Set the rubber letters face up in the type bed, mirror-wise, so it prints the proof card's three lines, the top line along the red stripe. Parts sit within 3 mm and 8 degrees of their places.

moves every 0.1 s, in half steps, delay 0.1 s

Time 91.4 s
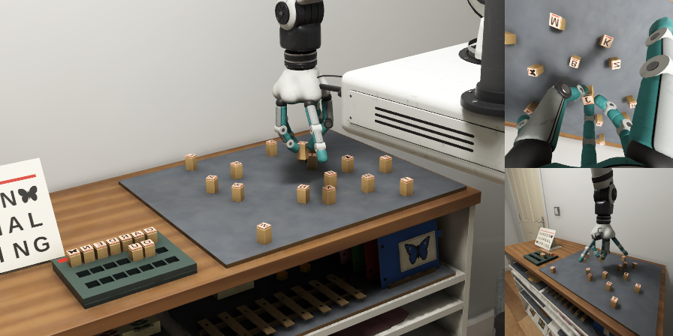C521 R516621597500600501400500500017t500484647i610465632m510514647r490514648l390465632e546472551

R441478448497426500500
R443480447499426499500
R441482445500426500500
R442484442499426501500
R442486442499426501500
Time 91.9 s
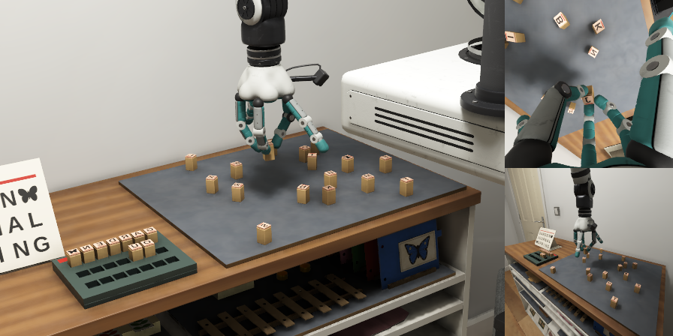C521 R498615581501600501428501431017t500484647i610465632m510514647r490514648l390465632e538468539

R443490444499426501500
R444494443499426501500
R444498440499426501500
R446500438499426501500
R446504438499426501500
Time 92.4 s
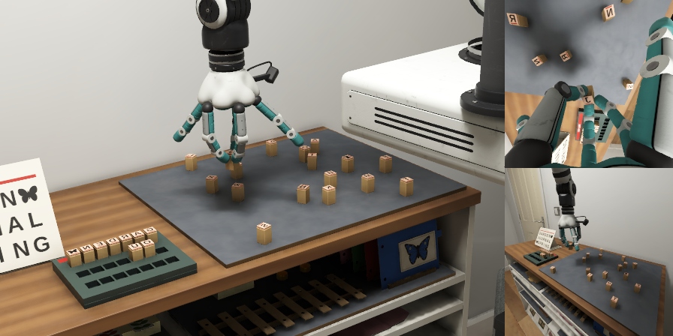C521 R484614566500600500482500402017t500484647i610465632m510514647r490514648l390465632e532468532

R447508440499428501500
R449510438500428500500
R449514438501426501500
R450518437500426503500
R450522437499432501500
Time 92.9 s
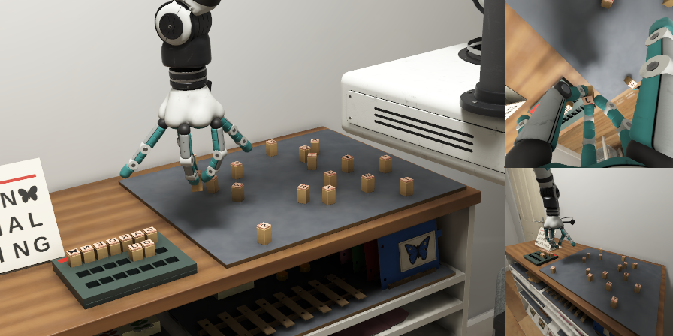C521 R469617550501600501548500413017t500484647i610465632m510514647r490514648l390465632e524471524

R450526437499442501500
R457528444499462501500
R469528458499482501500
R485526475500494500500
R498522491
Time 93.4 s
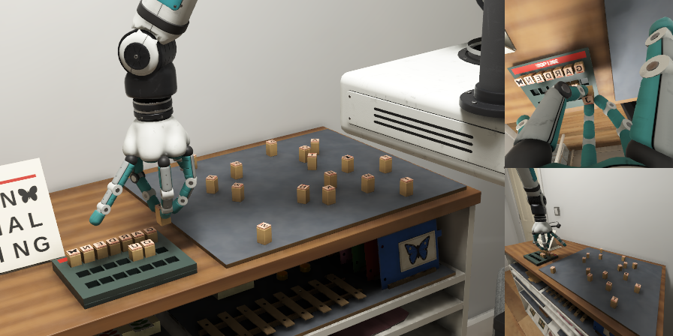C521 R456625534500600500582500442017t500484647i610465632m510514647r490514648l390465632e513480517

R501512499
R503504500500500503500
hold
hold
hold
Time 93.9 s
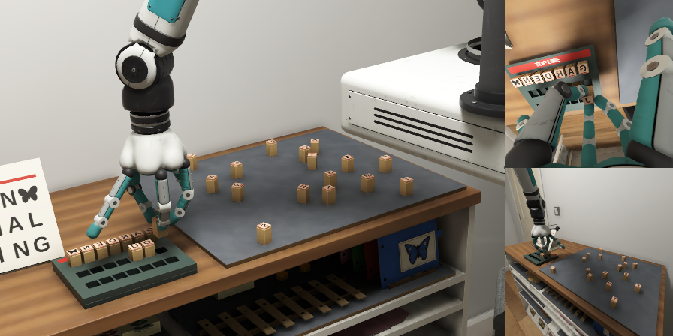C521 R456628533500600500582500442017t500484647i610465632m510514647r490514648l390465632e513481517

hold
hold
R506496500
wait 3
R499512499500502500500
R496524496500504500500
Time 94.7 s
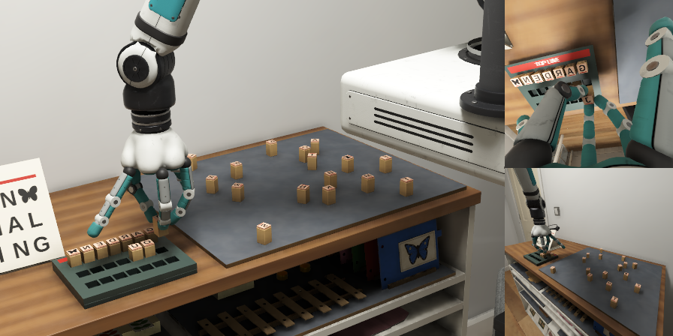C521 R456627533500600500582500442017t500484647i610465632m510514647r490514648l390465632e512481517

R499526496500504500500
R501522499
R503520500
R503518500
R503516500
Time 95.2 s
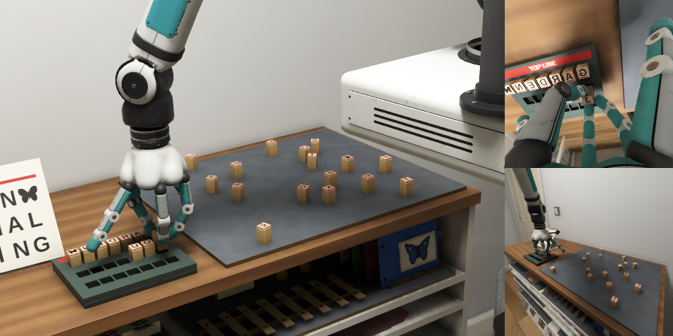C521 R456635533500600500580500441017t500484647i610465632m510514647r490514648l390465632e509486518

R503512500
R503508500
hold
hold
Rt500501500i499500500r501498499
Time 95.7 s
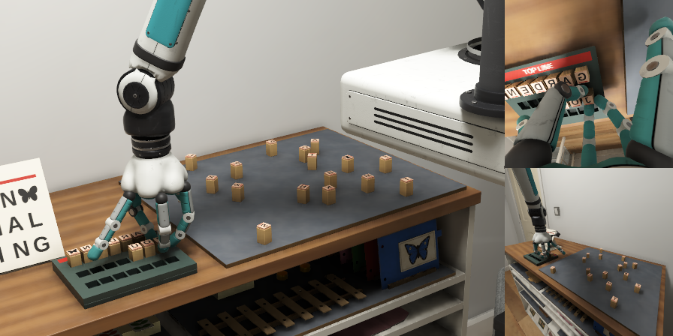C521 R456637533500600500580500441017t500484647i610465632m510513647r491514647l390465632e508488518

Ri499500500r500499500l499500500
R501498499t500499500i501500500m500501500r500501500
Rm501501500
Rr499501500l500500501
R503498500t500499500m501501500r499501500
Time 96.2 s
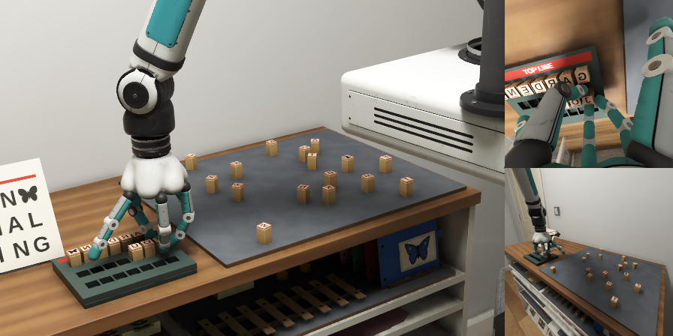C521 R456637533500600500580500441018t500483647i611464631m511514647r490515648l390465632e508488518

Rt500496500m502503500r498503500
Rt500493500i500500499m504506500r496505499l500500499
Rt500493500i501499499r496505499l497499497
Ri502499498
Rt500497500i502499498
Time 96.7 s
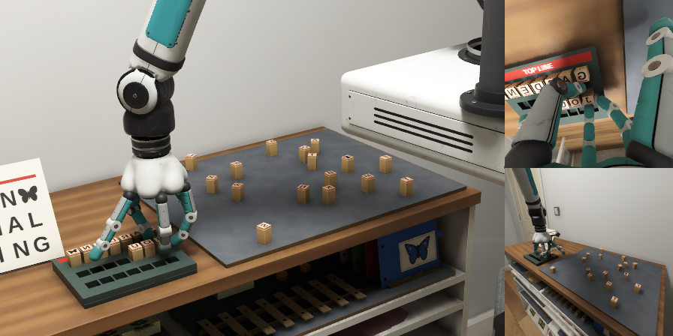C521 R456637533500600500580500441029t500478647i610465631m514518646r487518647l392465634e508488518

hold
Rl496498496
Rt500498500
R503496500t500497501
Rl497499497
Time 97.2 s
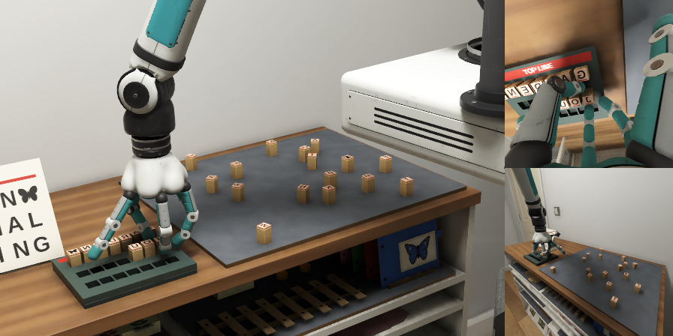C521 R456637533500600500580500440033t500476646i612464630m515520647r486520647l389464631e508488518

R503496500t500499501
R503492500
R501486499i501500500
R503476500t500501500
R506466503
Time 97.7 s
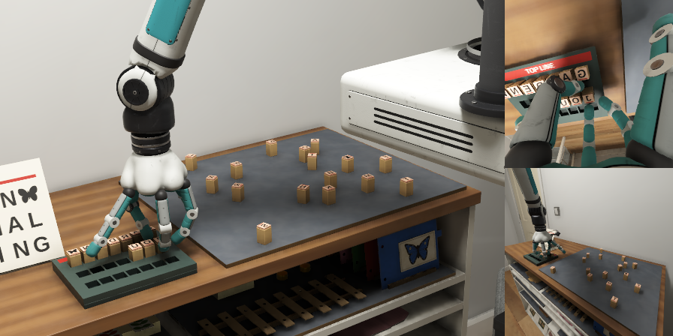C521 R456635533500600500580500441035t500474647i613464629m515520647r486520647l389464631e509486518

R510460523500506500500
R516462547500518500500
R520464569500538500500
R524466579500558500500
R525468583500570500500
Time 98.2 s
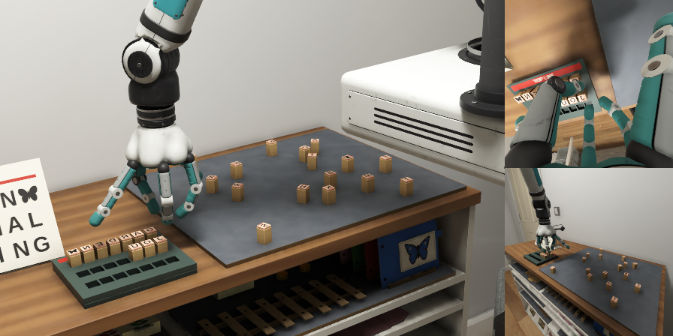C521 R459626544500600500567500426034t500475647i613464629m515520647r486520647l389464631e516480524

R528472583500574500500
R528474583500576500500
R528478583500576500500
R529484585500576500500
R532488585501576499500
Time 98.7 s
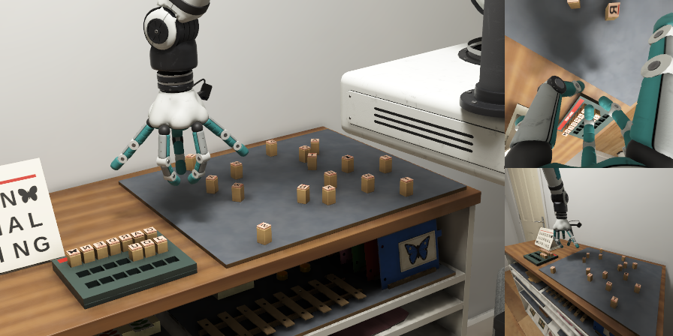C521 R465619567499600500504500400034t500475647i613464629m515520647r486520647l389464631e522479534

R533492583501574499500
R533496583500574500500
R535502582500576500500
R538508582500576500500
R538512579501576499500
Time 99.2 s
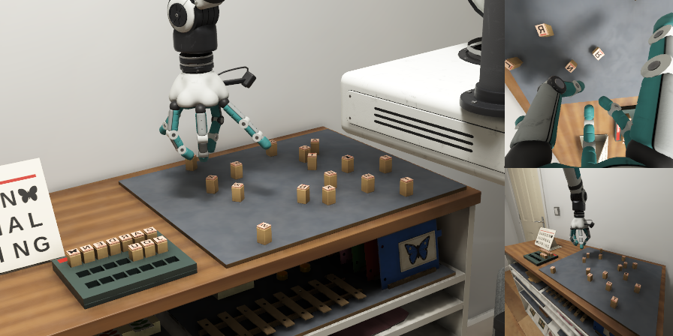C521 R473619590500600500438500422034t500475647i613464629m515520647r486520647l389464631e527483545

R539516578501574499500
R539522575501570501500
R539530572501562501500
R536532562500542500500
R529532547500522500500
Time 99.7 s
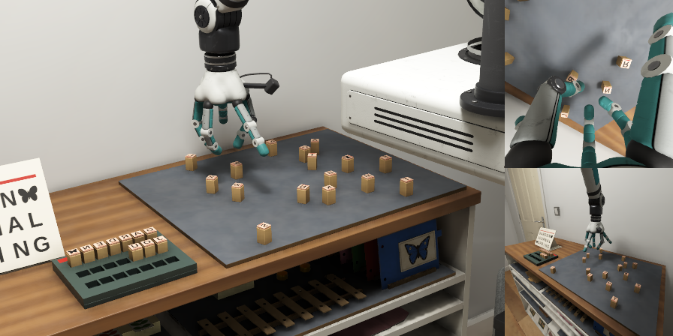C521 R482624609500600500405500469034t500475647i613464629m515520647r486520647l389464631e530490554

R517528525503510500500
R507524507
R503514500
R501504499500498500500
hold
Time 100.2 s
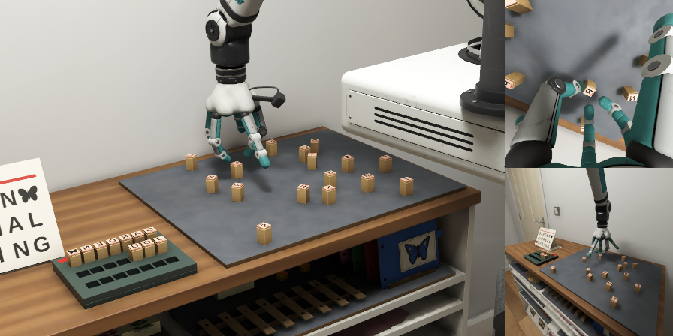C521 R485632615500600500402500480034t500475647i613464629m515520647r486520647l389464631e531496559

hold
R504508499500498500500t500503500m499499500r501498500
R504520499500496500500t500506500m497496500r503496500
R504524499r503496500
R503518500t500506500m497496500r503495500
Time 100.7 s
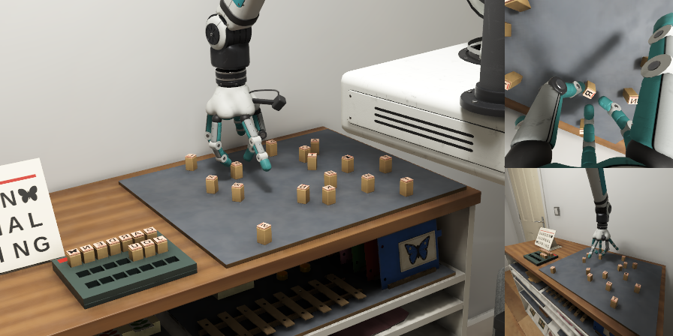C521 R485634615500600500402500478030t500478647i613464629m514519647r486519647l389464631e530498560

R501508501t500506500m497496500r503495500
Rt500506500m497496500r503495500
Rt500506500m496496500r503495500
Rt500502499m499499499r501499499
Rt500502498i498500501m499499498r501499498l499500499
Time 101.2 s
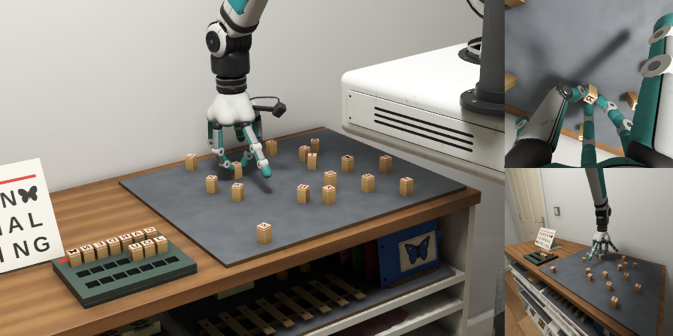C521 R485637615500600500403500478017t500485648i613464629m511515648r490513648l389464631e530500560

Ri498500502
R504494499i498500502m499498499r501499499l500500499
R504476499i498501502l499500499
R501458499i499500501
R499452496
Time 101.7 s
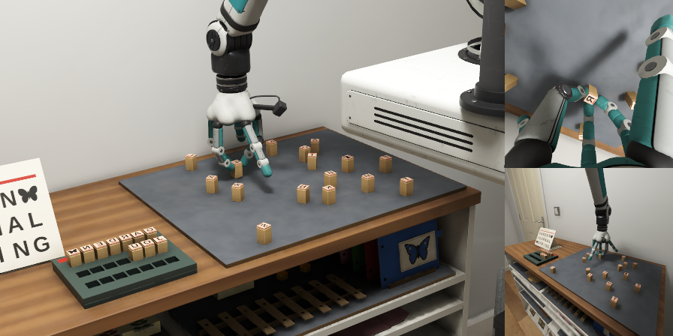C521 R486634615500600500403500478017t500486647i610464632m511515647r490513647l391465633e531497559

R498456486l498499498
R483462461500498500500
R469470431500492500500
R454474403500472500500
R447474389500452500500
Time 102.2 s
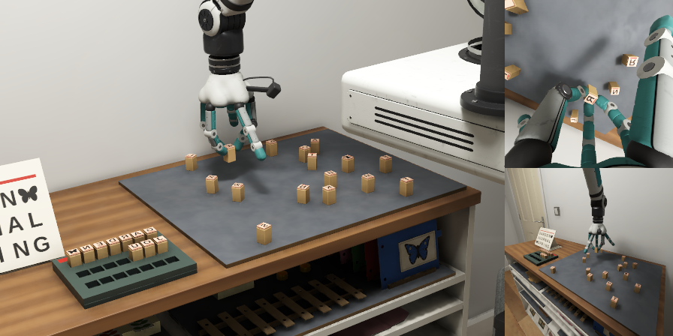C521 R480624604500600500404500473017t500485647i611464631m511515647r490513647l392465633e529487551

R443476382499438499500
R444480380497432500500
R441486380499430501500
R441488380499430501500
R441492380499430501500
